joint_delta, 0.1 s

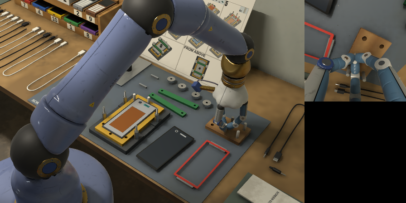R joints 21 39 5 91 -4 50 -10, 549 -152 39, 0 0 -100, 100 -8 0, 2, tips 0 -9 146, 7 4 146, -9 5 146. Torso joints 474. Base. Camera -268 -530 865, 60 47 -65, 63 -78 2

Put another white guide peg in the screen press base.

R495480500500503520508498t500512493i483491489m516491490 B500500500
